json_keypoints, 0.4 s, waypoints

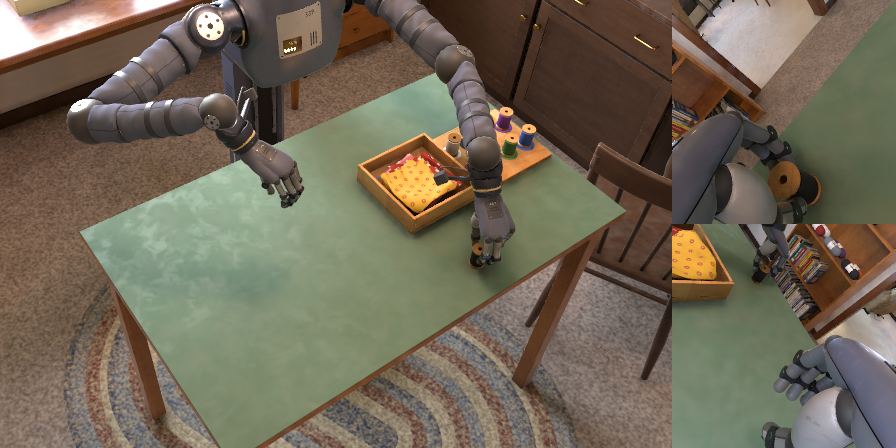R 472 -275 173, 7 5 -100, 81 57 9, 29, tips 15 25 124, 21 69 125, 4 69 125, -13 70 121, -27 72 110. L 753 61 43, 0 0 -100, -96 29 0, 27, tips 15 -25 124, 24 -68 126, 6 -67 125, -10 -41 57, -22 -41 51. Base. Camera 1394 -838 1310, -52 40 -75, 57 82 4
{"right": {"points": [463.2, -280.7, 292.2, 452.1, -289.1, 170.4, 492.3, -260.7, 174.8], "thumb": [15.1, 24.6, 124.1], "index": [21.1, 69.0, 125.4], "middle": [3.8, 69.1, 124.9], "ring": [-12.8, 69.6, 121.3], "little": [-27.3, 72.0, 109.5]}, "left": {"points": [753.7, 61.7, 162.9, 730.8, 68.3, 42.9, 775.8, 54.6, 42.8], "thumb": [15.3, -25.3, 124.4], "index": [24.1, -67.5, 125.5], "middle": [6.0, -67.1, 124.8], "ring": [-9.9, -41.2, 56.9], "little": [-21.8, -41.3, 51.4]}, "base": [0.0, 0.0, 0.000]}

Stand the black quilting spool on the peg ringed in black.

{"right": {"points": [463.2, -280.5, 292.2, 452.1, -288.8, 170.5, 492.2, -260.5, 174.9], "thumb": [15.3, 24.5, 124.1], "index": [21.1, 69.5, 124.6], "little": [-27.3, 72.1, 109.5]}, "left": {"points": [749.4, 64.9, 190.0, 733.8, 68.1, 70.0, 764.5, 61.1, 69.9], "thumb": [15.7, -34.0, 122.9], "index": [23.1, -61.7, 124.3], "middle": [6.0, -63.5, 123.6], "ring": [-9.9, -42.2, 56.1], "little": [-21.8, -42.2, 50.6]}, "base": [0.2, 0.0, 0.000]}
